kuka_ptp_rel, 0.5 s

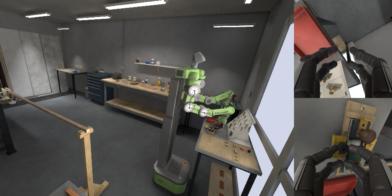R joints -36 -4 66 37 146 137 -22, 379 110 53, -30 14 -94, -94 -19 27, 19, tips 18 -17 147, 18 18 147, -18 7 143, -18 -8 143. L joints 38 -1 66 51 113 156 -48, 441 475 135, 0 0 -100, 54 84 -1, 26, tips 18 21 146, 18 -21 147, -18 -21 147, -18 21 147. Torso joints 796. Base. Camera 278 -1433 766, -44 84 -32, 87 49 8

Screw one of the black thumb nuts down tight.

R: PTP_REL {A1 -1.97, A2 -0.31, A3 -5.63, A4 9.93, A5 -6.85, A6 -0.25, A7 58.59}
R: GRIP(4.1)
L: PTP_REL {A1 0.03, A2 0.06, A3 -0.07, A4 -0.01, A5 0.04, A6 -0.03, A7 0.00}
L: GRIP(25.5)
